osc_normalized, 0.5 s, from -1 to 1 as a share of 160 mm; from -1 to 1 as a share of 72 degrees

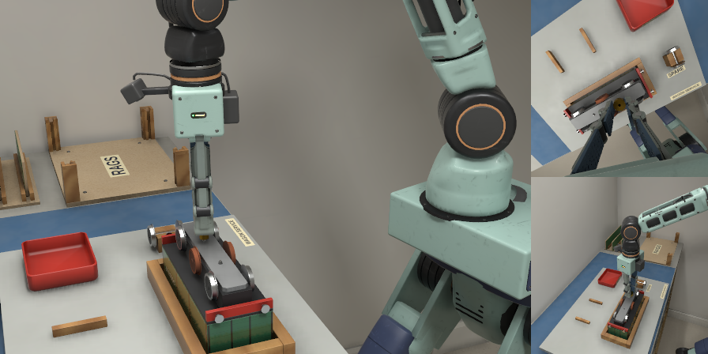R 480 -76 156, -1 0 -100, -49 -87 1, 25. Base. Camera 938 696 568, -55 -75 -37, -81 59 0

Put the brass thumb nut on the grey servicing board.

[0.000, -0.001, 0.022, -0.002, -0.002, 0.031, 0.70, 0.000, 0.000, 0.000]
